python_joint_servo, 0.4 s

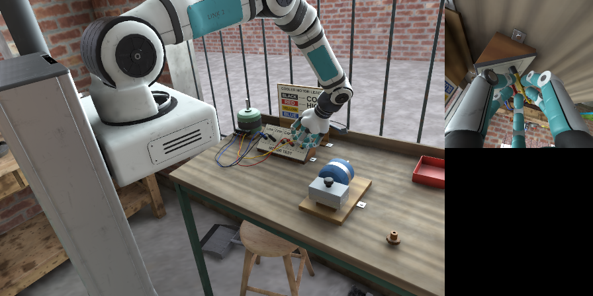R joints -3 77 68 -136 -50 -13, 652 165 96, -11 53 -84, -93 23 27, 25, tips 0 -22 147, 18 -6 145, 12 16 146, -12 16 146, -17 -5 146. Torso joints 926. Base. Camera -92 -560 663, 43 77 -48, 82 -56 -15
arm.servo_j([-0.049, 1.340, 1.186, -2.369, -0.879, -0.221])
arm.gripper.move(0.025)
arm.move_thumb(0.000, -0.022, 0.147)
arm.move_index(0.018, -0.006, 0.145)
arm.move_middle(0.012, 0.016, 0.146)
arm.move_ring(-0.012, 0.016, 0.146)
arm.move_little(-0.017, -0.005, 0.146)
torso.move(0.926)
base.move(0.000, 0.000, 0.000)

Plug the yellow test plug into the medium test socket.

arm.servo_j([-0.034, 1.260, 1.282, -2.366, -0.872, -0.245])
arm.gripper.move(0.066)
arm.move_thumb(0.000, -0.041, 0.147)
arm.move_index(0.038, -0.012, 0.147)
arm.move_middle(0.023, 0.033, 0.147)
arm.move_ring(-0.024, 0.033, 0.147)
arm.move_little(-0.038, -0.013, 0.147)
